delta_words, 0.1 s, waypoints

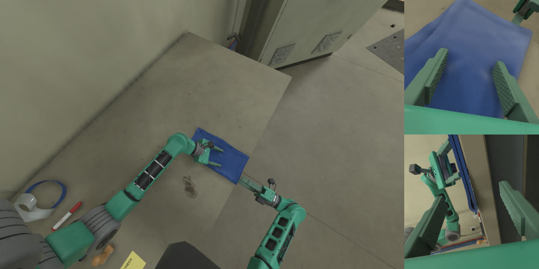R 195 702 30, -84 10 54, 9 99 -6, 78. L 93 689 138, 80 57 -16, -19 0 -98, 66. Base. Camera 1537, 0 93 36, 100 0 0

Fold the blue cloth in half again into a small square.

R right 0 tipaway 0 L right 12 down 2 near 50 ccw 2 open 1 B500500500
